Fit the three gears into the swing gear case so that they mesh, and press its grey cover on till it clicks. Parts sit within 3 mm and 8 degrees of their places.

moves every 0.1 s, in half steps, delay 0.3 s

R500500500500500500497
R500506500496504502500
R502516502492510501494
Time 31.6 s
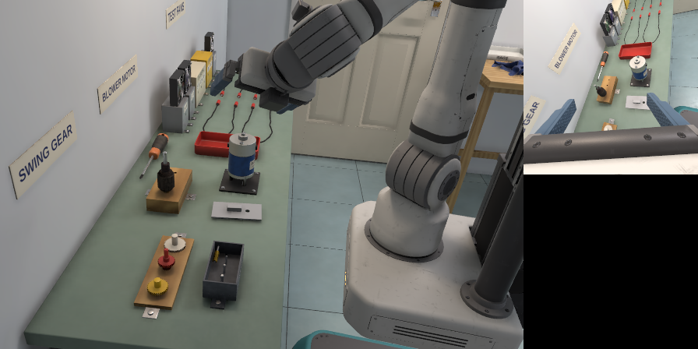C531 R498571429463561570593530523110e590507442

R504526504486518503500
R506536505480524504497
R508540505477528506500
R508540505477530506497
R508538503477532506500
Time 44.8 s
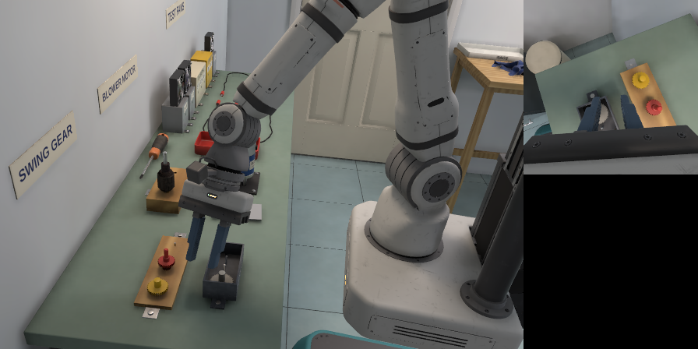C531 R484632393482589457408500538030e554512432

R478518498
R494512499
hold
hold
hold
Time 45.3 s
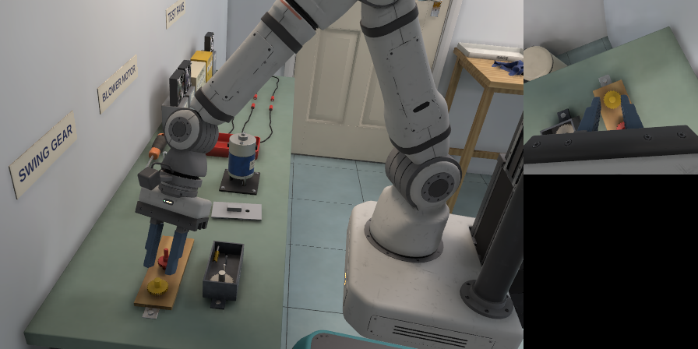C531 R466635391483588456408501538030e542517430

R496512496500500502492
R495526489
R495530489500500500500
R498524496
R500514500
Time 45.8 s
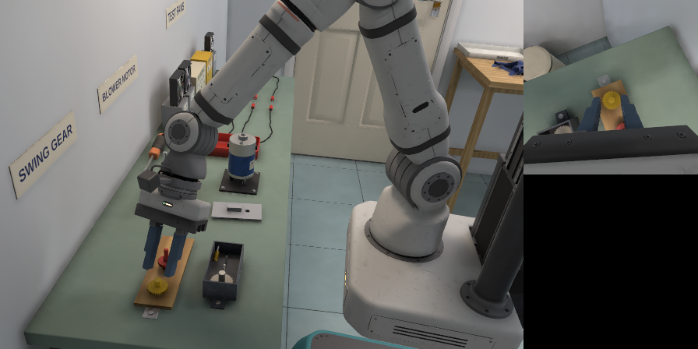C531 R466636391482588456408500538030e541518430

R500508500
hold
R500500500
R500500500500500500478
hold
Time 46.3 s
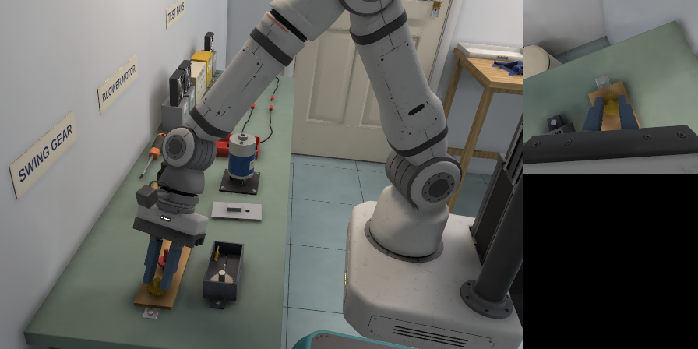C531 R465641390482588456408500538022e537520428

hold
hold
hold
hold
R500484500
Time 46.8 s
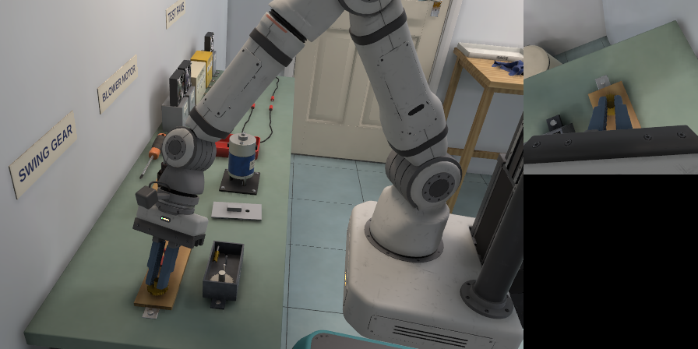C531 R465642389482588456408500538011e536520428

R504466502
R515444508
R531436513
R556448524
R577470532
R585490537
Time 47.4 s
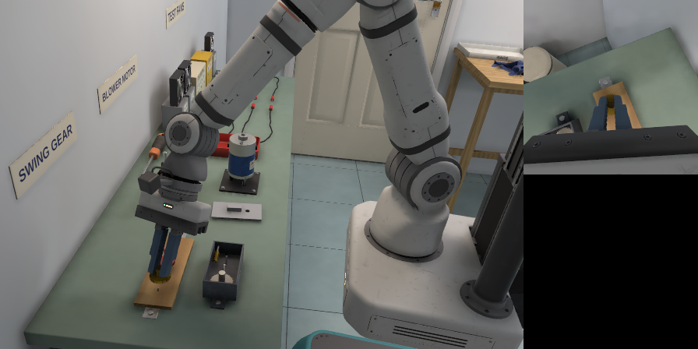C531 R467634390482588456408500538010e541518429

R583502534
R569512529
R554516523
R533518515
R515518508
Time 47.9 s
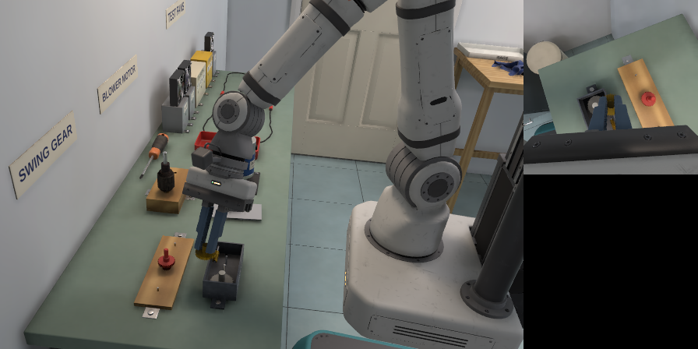C531 R486629398481588456408500538010e560510435

R506512503
hold
hold
hold
R498504500
